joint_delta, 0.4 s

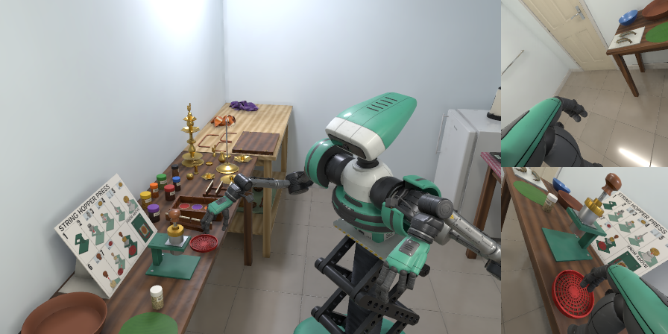R joints -5 46 19 124 41 -65 14, 485 -377 837, 18 -1 -98, 98 -1 18, 60, tips 15 9 125, 24 84 126, 7 84 125, -10 40 66, -22 39 59. L joints 147 107 -97 130 83 -96 31, 372 416 1072, 1 0 -100, -98 -19 -1, 77, tips 15 -1 124, 24 -93 126, 6 -93 126, -10 -41 66, -21 -40 59. Torso joints 193. Base. Camera 1067 933 1748, -45 -79 -41, -87 50 0

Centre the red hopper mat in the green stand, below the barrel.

R500500500500500500500475t500512500i500486500m500485500r500500500l500500500 Lt500500500i500499500m500500500r500500499l499500499 B500500500
